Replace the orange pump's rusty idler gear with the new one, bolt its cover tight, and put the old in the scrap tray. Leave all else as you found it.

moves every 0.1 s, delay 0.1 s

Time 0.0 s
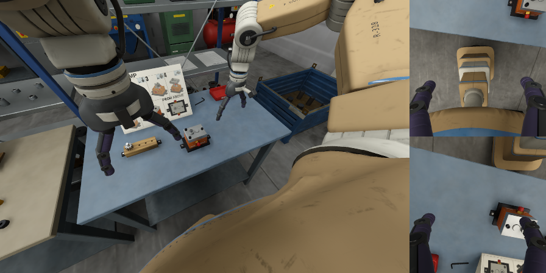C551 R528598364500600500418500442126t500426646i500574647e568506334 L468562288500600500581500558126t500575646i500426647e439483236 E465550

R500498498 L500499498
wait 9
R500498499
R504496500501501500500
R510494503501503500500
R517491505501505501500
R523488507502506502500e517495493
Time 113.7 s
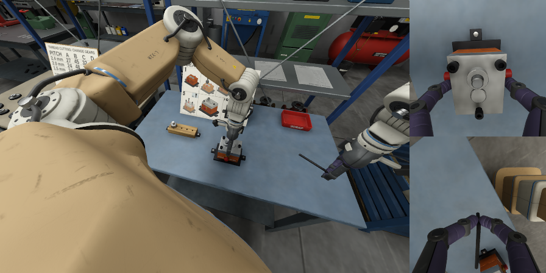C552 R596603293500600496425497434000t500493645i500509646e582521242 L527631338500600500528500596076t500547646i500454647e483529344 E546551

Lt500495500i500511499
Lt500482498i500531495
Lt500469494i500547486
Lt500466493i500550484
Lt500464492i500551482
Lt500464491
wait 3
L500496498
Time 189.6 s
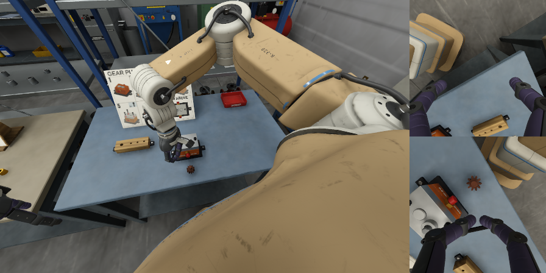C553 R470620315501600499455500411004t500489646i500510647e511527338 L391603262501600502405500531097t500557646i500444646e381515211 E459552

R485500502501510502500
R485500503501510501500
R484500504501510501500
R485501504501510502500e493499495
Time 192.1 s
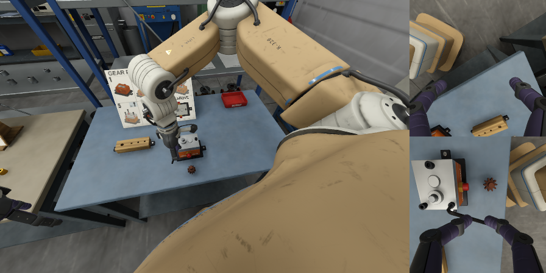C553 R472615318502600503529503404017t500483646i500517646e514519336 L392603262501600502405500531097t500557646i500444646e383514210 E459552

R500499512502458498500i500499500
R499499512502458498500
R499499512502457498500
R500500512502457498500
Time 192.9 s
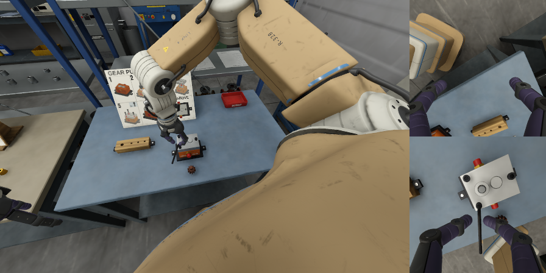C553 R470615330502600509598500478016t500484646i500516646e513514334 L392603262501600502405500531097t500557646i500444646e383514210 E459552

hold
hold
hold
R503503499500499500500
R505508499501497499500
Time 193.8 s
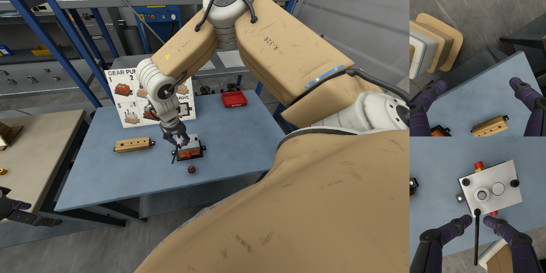C553 R472620330502600510598500482016t500484646i500516646e513518335 L392603262501600502405500531097t500557646i500444646e383514210 E459552

R501502500
hold
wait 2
Rt500505500i500496500
hold
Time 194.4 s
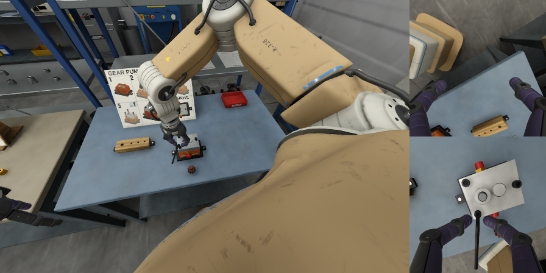C553 R472621331502600510598500482014t500484646i500515646e512518335 L392603262501600502405500531097t500557646i500444646e383514210 E459552

Ri500495500
Rt500505500i500495500
Ri500495500
Rt500505500i500495500
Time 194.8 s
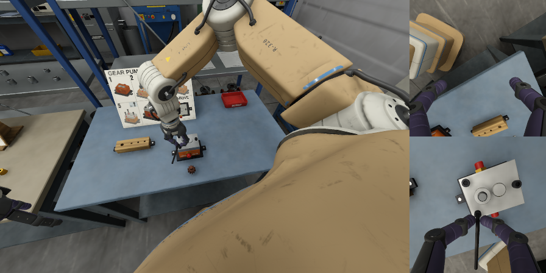C553 R472621331502600510598500482004t500490646i500510647e512518335 L392603262501600502405500531097t500557646i500444646e383514210 E459552

Rt500505498i500493497
Rt500514492i500478488
Rt500523485i500466477
Rt500525484i500464475
Rt500525485i500464475
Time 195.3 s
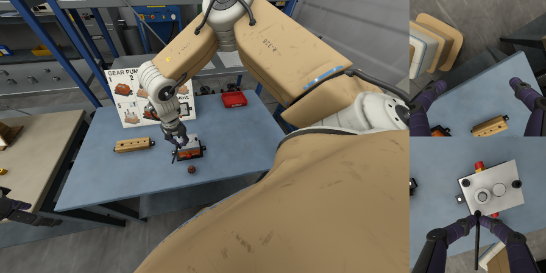C553 R472621331502600510598500482000t500492645i500508646e512518335 L392603262501600502405500531097t500557646i500444646e383514210 E459552

hold
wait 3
R501497498
hold
hold
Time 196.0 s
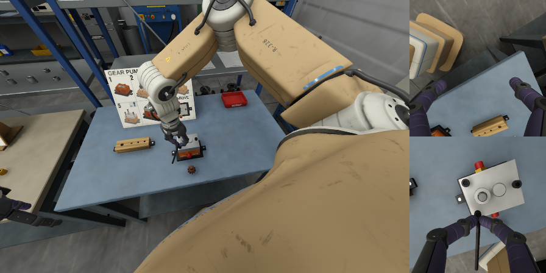C553 R472621330502600510598500482000t500493645i500508646e512518335 L392603262501600502405500531097t500557646i500444646e383514210 E459552

R503497500496500505500
R504497501494500509500
R504497501495500507500
R503496501
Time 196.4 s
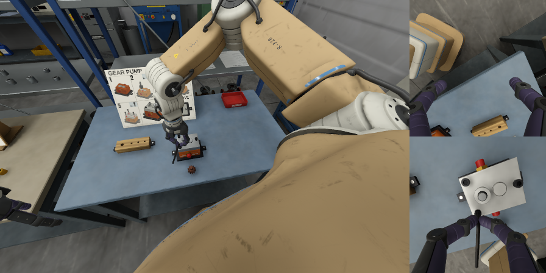C553 R472621331494600504598507482000t500493645i500508646e520519339 L392603262501600502405500531097t500557646i500444646e383514210 E459552

R501495500
R500493499
R501491499
R502488499
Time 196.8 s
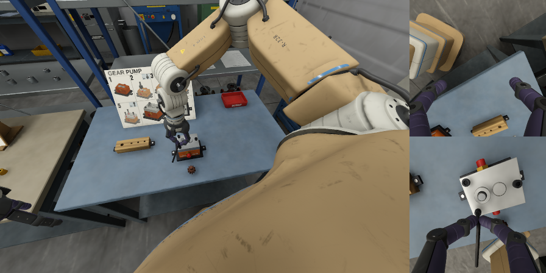C553 R472619331493600503598507482000t500493645i500508646e521517339 L392603262501600502405500531097t500557646i500444646e383514210 E459552

R501486499
R501486499
R501490499
hold
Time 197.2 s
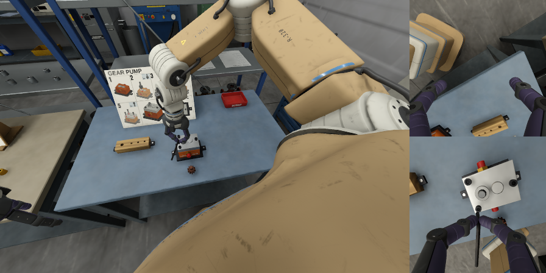C553 R472613331493600503598507482000t500493645i500508646e522514339 L392603262501600502405500531097t500557646i500444646e383514210 E459552

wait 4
R501499499
hold
hold
R501499502499511501500
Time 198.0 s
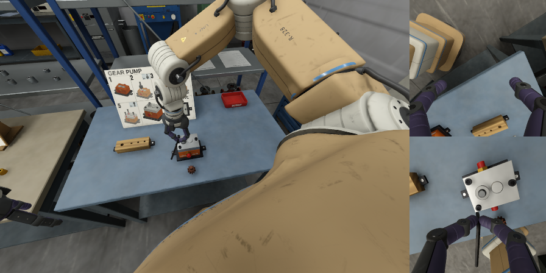C553 R472613331493600503598507480000t500493645i500508646e522514339 L392603262501600502405500531097t500557646i500444646e383514210 E459552

R500499504499523501500
R500499505498533501500
R499498506497539501500
R499498507497543501500e500505502
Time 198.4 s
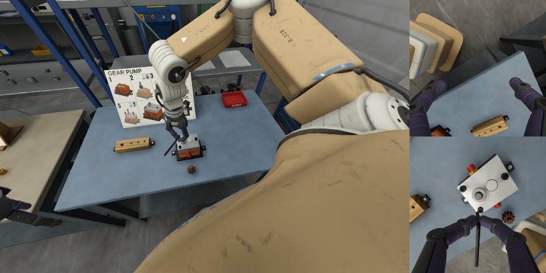C553 R472613334493600503573507433000t500493645i500508646e523517340 L392603262501600502405500531097t500557646i500444646e383514210 E459552

R499498507497543501500
R499498507498542502500
R500498507498543502500
R500498507497543501500
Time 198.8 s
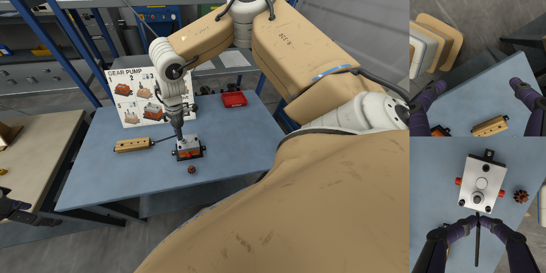C553 R471613337493600503517504401000t500493645i500508646e524520342 L392603262501600502405500531097t500557646i500444646e383514210 E459552

R499498507497542501500
R499499507497543501500e498507501
R499498507498543502500e499505501
R499498507498543502500t500523486i500463474e499506501
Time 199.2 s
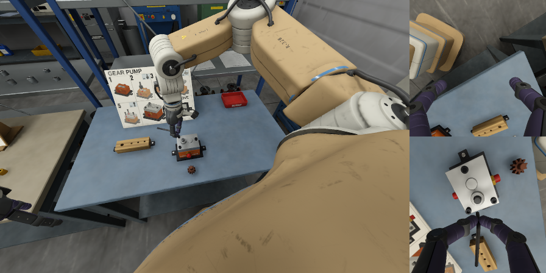C553 R470613341493600503459500409000t500493645i500508646e525523342 L392603262501600502405500531097t500557646i500444646e383514210 E459552

R500498506497542502500
R500498507497544501500e498504500
R499499507497541501500e495500498
R499498505498536501500e497501499
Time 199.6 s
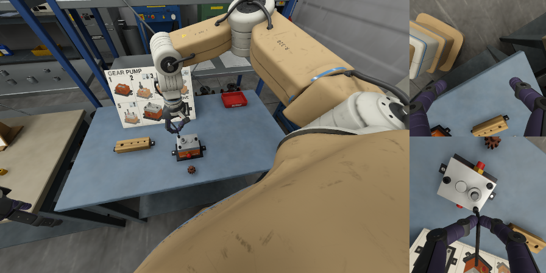C553 R469613344494600503413496451000t500493645i500508646e524524343 L392603262501600502405500531097t500557646i500444646e383514210 E459552

R500498504499528501500e498503500
R501499502499515501500
R501499500
hold
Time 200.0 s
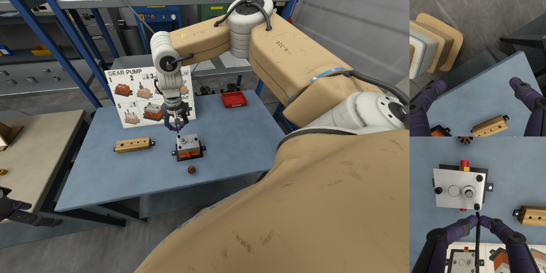C553 R469613345493600503403494476000t500493645i500508646e524525343 L392604262501600502405500531097t500557646i500444646e383515210 E459552

hold
hold
R501499499501502500500
R501501499501505500500
R501503498502505500500
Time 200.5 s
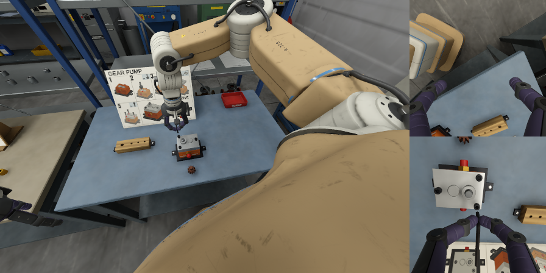C553 R469614345494600504402495480000t500493645i500508646e524525343 L392604262501600502405500531097t500557646i500444646e383514210 E459552

R501504498503502501500
R501505497504500501500
R501504497505500501500
R501504497507500502500
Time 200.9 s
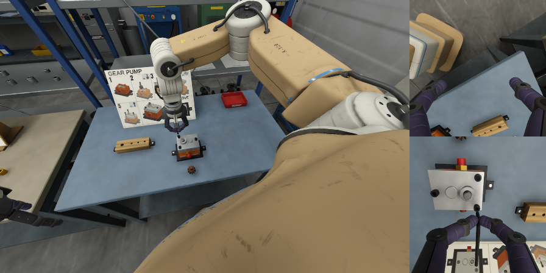C553 R469616345493599510402495481000t500493645i500508646e524526343 L392603262501600502405500531097t500557646i500444646e383514210 E459552

R501504497508500502500
R502504496510500502500
R502504495513500502500
R502503496511500502500
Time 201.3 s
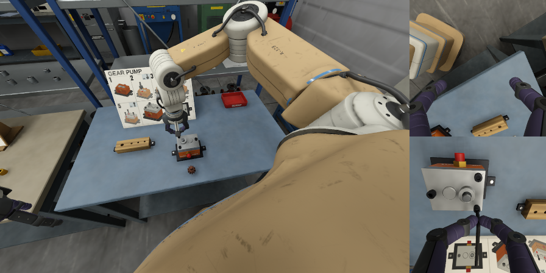C553 R469618344489596525402495480000t500493645i500508646e521527342 L392603262501600502405500531097t500557646i500444646e383514210 E459552

R501501497
R501501498
R501501499
R501500498
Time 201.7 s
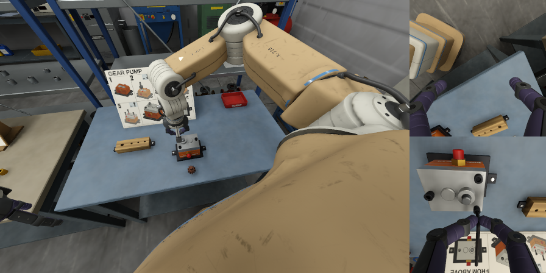C553 R469620344489595529402494480000t500493645i500508646e520528342 L392604262501600502405500531097t500557646i500444646e383515210 E459552

R501499498499500500500
R501499498497500499500
R501500499495500499500
R501499501492500499500
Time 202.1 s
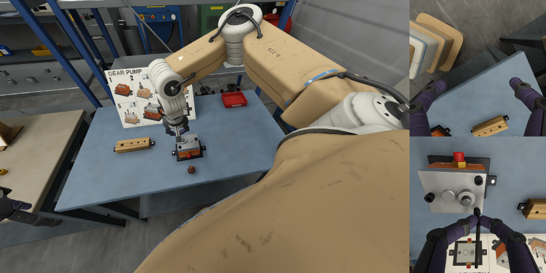C553 R469620343490596525402495480000t500493645i500508646e521529342 L392604262501600502405500531097t500557646i500444646e383515210 E459552

R500499503490500499500
R500499504490500498500
R500500503490500498500
R500500502492500499500
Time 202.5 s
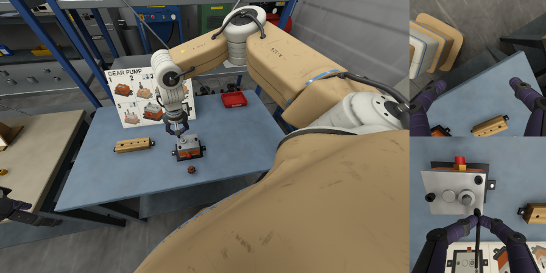C553 R469620345493599510402495481000t500493645i500508646e523529343 L392604262501600502405500531097t500557646i500444646e383515210 E459552

R500500502494500499500
hold
R501499500499500500500
hold
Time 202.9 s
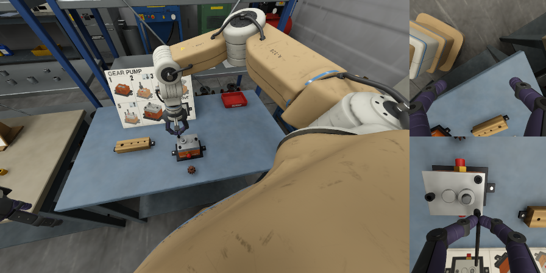C553 R469620345494600504402495481000t500493645i500508646e523530343 L392603262501600502405500531097t500557646i500444646e383515210 E459552

hold
Rt500517491i500472483
Rt500505498i500491496
Rt500499500i500501500
Rt500497500i500503500
Rt500496500i500504500
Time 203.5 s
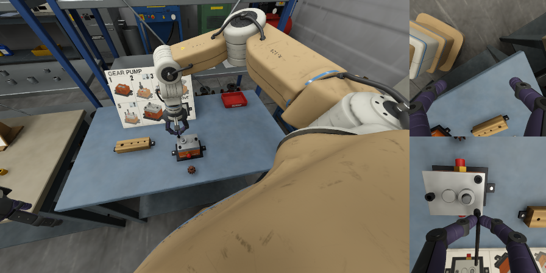C553 R469620345494600504402494481004t500490645i500511646e523530343 L392604262501600502405500531097t500557646i500444646e383515210 E459552

hold
Rt500498500i500503500
Rt500498500
Rt500497500i500502500
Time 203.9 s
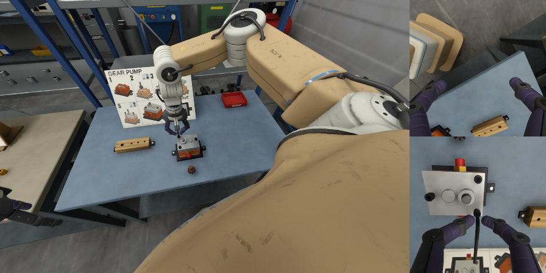C553 R469621345494600504402494481011t500487645i500514646e523530343 L392604262501600502405500531097t500557646i500444646e383514210 E459552

hold
R501498497500500499500t500498501
R502495490498500496500
R502492484496500494500e485493492
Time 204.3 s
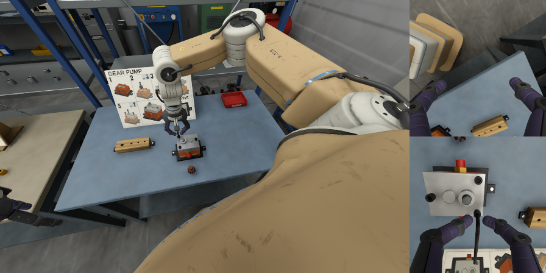C553 R469620344496600503402497481014t500484646i500515646e521530342 L392603262501600502405500531097t500557646i500444646e383514210 E459552

R500494482e488491493
R498497482e489492493
R492498485
R486498491
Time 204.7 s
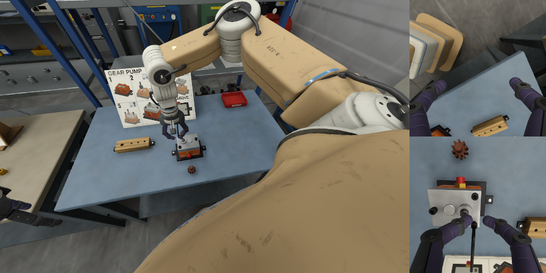C553 R467618337500600501402500481014t500484646i500515646e517526340 L392603262501600502405500531097t500557646i500444646e383514210 E459552

R479499503
R477499514
R483499524500500500500
R493498530
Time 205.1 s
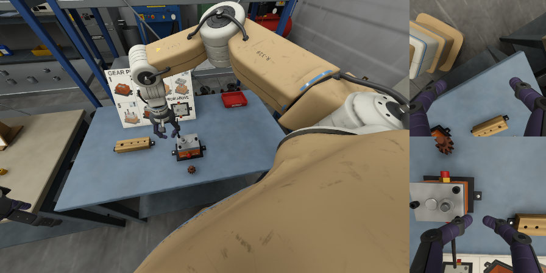C553 R459618342500600500402500481014t500484646i500515646e509528335 L392603262501600502405500531097t500557646i500444646e383514210 E459552

R503498529
R511499525
R516499520
R519499514
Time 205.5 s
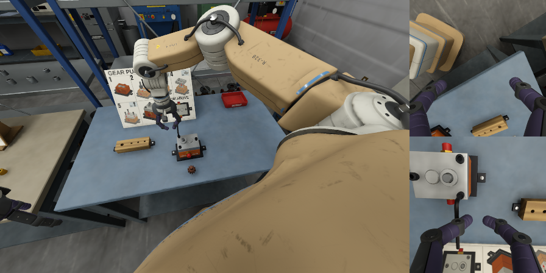C553 R461618354500600500402500481014t500484646i500515646e510528335 L392603262501600502405500531097t500557646i500444646e383514210 E459552

R523499508500498500500
R527499503500495500500
R530499495500492500500
R531498486500490500500
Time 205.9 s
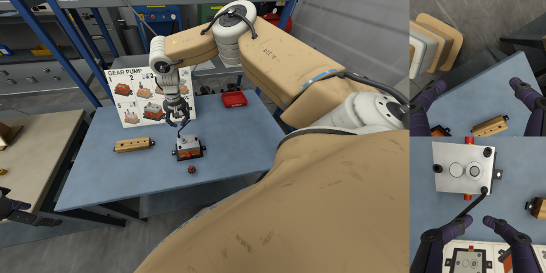C553 R472618355500600500403500474014t500484646i500515646e521527342 L392603262501600502405500531097t500557646i500444646e383514210 E459552

R525499474500488500500
R516499466500487500500
R502499463500487499500
R488499465499487499500
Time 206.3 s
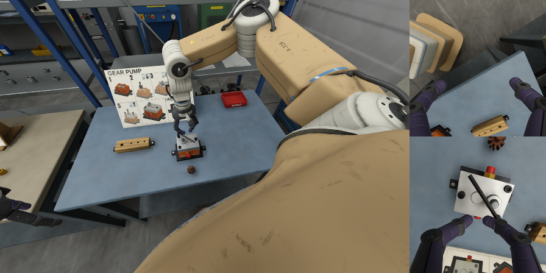C553 R478618342499600501410500456014t500484646i500515646e527525344 L392603262501600502405500531097t500557646i500444646e382514210 E459552

R475499472499487499500i500501501
R467499482500487500500e465499484
R465499498500487500500e466499482
R467499512500487500500e468501481
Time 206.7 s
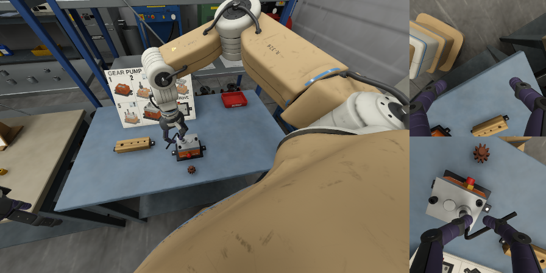C553 R466619336500600500421500439014t500484646i500515647e514525338 L392603262501600502405500531097t500557646i500444646e383514210 E459552

R476499524500487500500
R486498532500487501500
R501498535500487501500
R515499534501486501500
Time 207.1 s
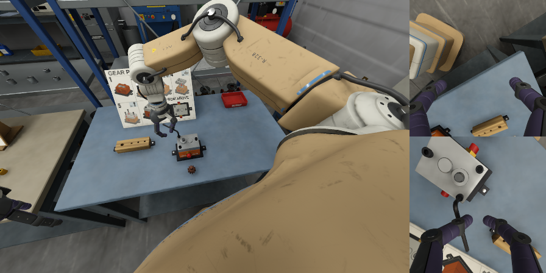C553 R459619348501600499434500425015t500484646i500516647e507526333 L392603262501600502405500531097t500557646i500444646e383514210 E459552

R528499526501487501500
R536499514501487501500e530499519
R539499500500487500500e536500520
R535499485500487500500e533497515
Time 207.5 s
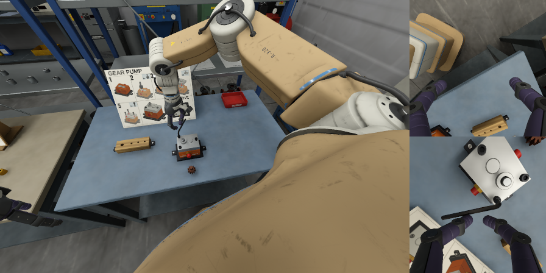C553 R472619355500600500451500413015t500484646i500516647e521525341 L392603262501600502405500531097t500557646i500444646e383514210 E459552

R526499473500487500500e522495508
R515499465500487499500
R500499462500487499500
R486499465500487499500
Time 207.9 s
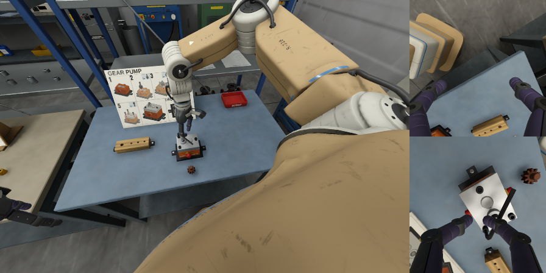C553 R478619342499600501470501405014t500484646i500515647e526523343 L392603262501600502405500531097t500557646i500444646e382514210 E459552

R474500474499487499500
R467499485499487500500
R465499500500487501500
R468499513500487501500
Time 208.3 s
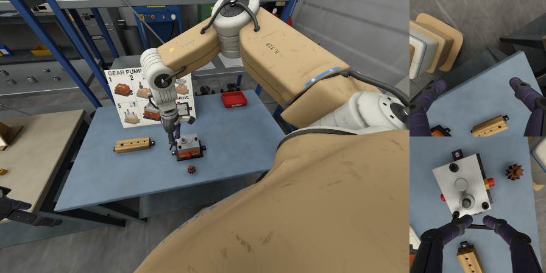C553 R465619336500600500490500401015t500484646i500515647e514524337 L392603262501600502405500531097t500557646i500444646e383514210 E459552

R477499525500487500500
R487499530500488500500
R495498520
R500498507501498501500
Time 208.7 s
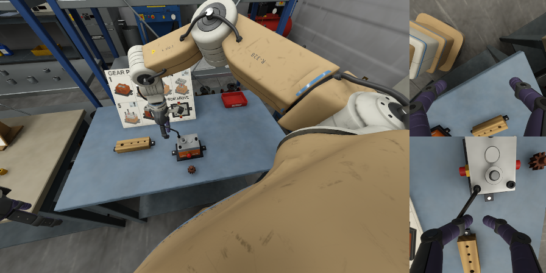C553 R457619346500600499506499400014t500484646i500515647e506526332 L392603262501600502405500531097t500557646i500444646e383514210 E459552

hold
hold
R510499514500495500500t500503500i500497500
R519499527500489500500t500508497i500487495e510506509
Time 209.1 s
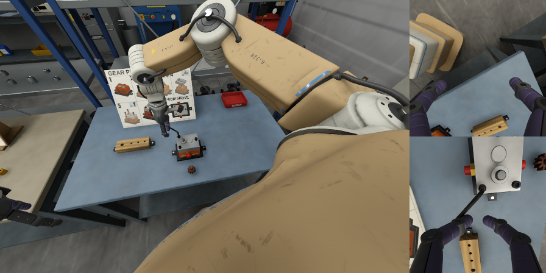C553 R460619351500600500512500401011t500486646i500514647e507526333 L392603262501600502405500531097t500557646i500444646e383514210 E459552

R528499524500487501500t500518491i500472486e522503516
R536499513500487500500t500527485i500462475e529499518
R539499499501487500500t500522488i500470480e533494517
R535499485501487500500t500516492i500478487
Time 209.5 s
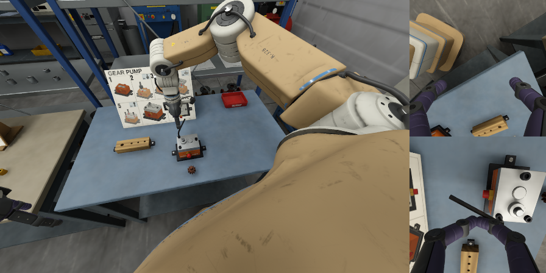C553 R473619355499600501529501404000t500493643i500503642e521524341 L392603261501600502405500531097t500557646i500444646e383514210 E459552

R525499472500487500500t500497501i500502502
R514499464499487499500t500505498i500491497
R499499463499487499500t500499501i500501501
R486499466500487500500t500507498i500491496
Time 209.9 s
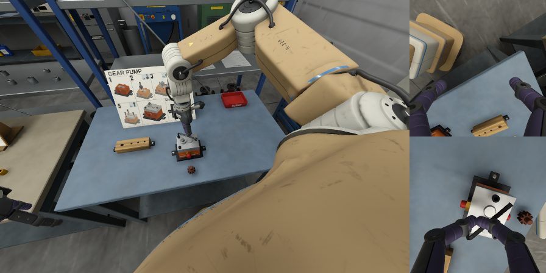C553 R477620340499600501550501414000t500491645i500505644e526522343 L391603262501600502405500531097t500557646i500444646e382515210 E459552

R474499475500487500500t500497502i500505503
R466499486499487499500t500498502i500505503
R465499500499487500500t500498501i500505502
R468499514500487500500
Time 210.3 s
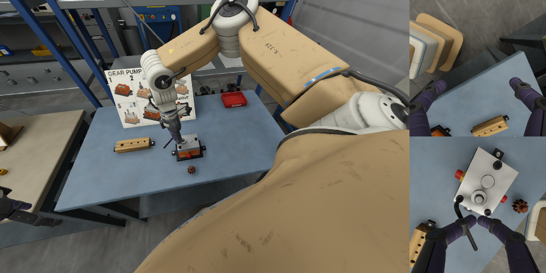C553 R465620336500600500565500424002t500490646i500508646e513523337 L392604262501600502405500531097t500557646i500444646e383515211 E459552

R478498526501487500500
R489499534501487501500
R504499535500487501500e499509501
R518499532500487501500e510508509
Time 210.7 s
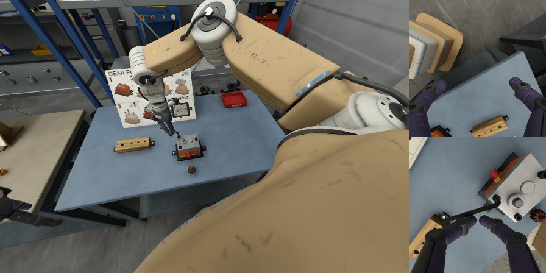C553 R459620349500600500579499438003t500490646i500510646e508526333 L392603262501600502405500531097t500557646i500444646e383514210 E459552

R530499523501487501500e522503516
R537499513501487500500e532500520
R538499497500487500500
R534499483500487500500
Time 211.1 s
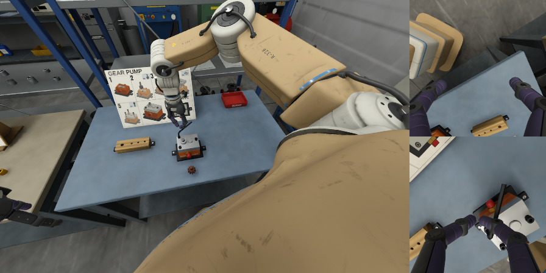C553 R473620355500600500590500456003t500490646i500509646e521525341 L392603262501600502405500531097t500557646i500444646e383514210 E459552

R524499471500487500500
R512499464500487500500
R497499463500487499500i500501501
R484499466499487499500
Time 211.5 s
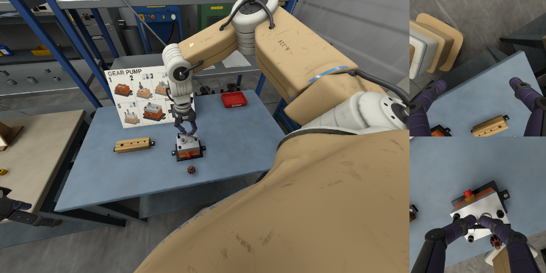C553 R478620341499600501597501475003t500490646i500510646e525523343 L391603262501600502405500531097t500557646i500444646e382514210 E459552

R473499473499487500500
R465499483500487500500
R460499499500487500500
R461500515500487500500
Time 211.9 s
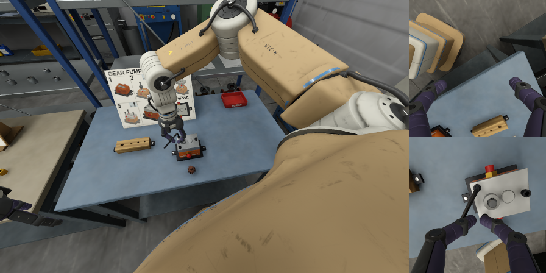C553 R464620335500600500600500494004t500490646i500511647e512524336 L392603262501600502405500531097t500557646i500444646e383515210 E459552

R471500530500487500500
R484499539500488501500
R500498544501488502500e492514495
R515499542501488501500i500499499e502515504
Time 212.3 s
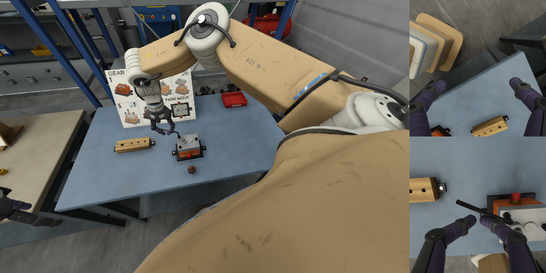C553 R455620350500600500599500514004t500490646i500510647e504529331 L392604262501600502405500531097t500557646i500444646e383515210 E459552

R529499534501489501500e518509516
R538499523501490501500e530498521
R541499509500490500500i500501500e536492522
R542499497500493500500
